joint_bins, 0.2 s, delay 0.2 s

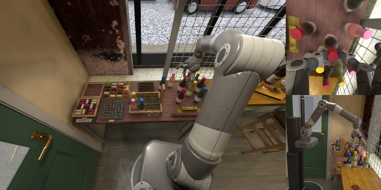R joints 10 30 5 88 -17 67 -48, 677 -54 1085, 10 5 -99, 91 39 11, 20, tips 0 -24 175, 30 106 170, 0 19 177, -30 109 170. Torso joints 803. Base. Camera 13 170 1664, 59 11 -80, 18 -98 0

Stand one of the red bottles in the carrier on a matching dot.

119 116 133 138 127 129 131 9 128 128 128 128 125 128 128 128 128 128 128 128 128 128 128 128
